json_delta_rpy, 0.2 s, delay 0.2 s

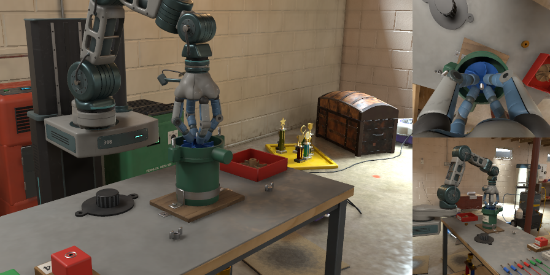R 558 32 180, 0 0 -100, 33 95 0, 18, tips 0 -18 157, 19 0 157, 0 19 157, -18 0 157. Base. Camera 1438 -670 486, -74 62 -27, 64 77 0

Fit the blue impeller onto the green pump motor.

{"arm": {"position": {"x": -2.3, "y": 1.7, "z": 17.4}, "rotation": {"roll": 0.0, "pitch": 0.0, "yaw": 0.5}, "grip": 0.30, "thumb": {"thumb_x": 0.0, "thumb_y": -7.5, "thumb_z": 0.0}, "index": {"index_x": 7.1, "index_y": 0.0, "index_z": 0.0}, "middle": {"middle_x": 0.0, "middle_y": 7.0, "middle_z": 0.0}, "ring": {"ring_x": -7.3, "ring_y": 0.0, "ring_z": -0.1}}}
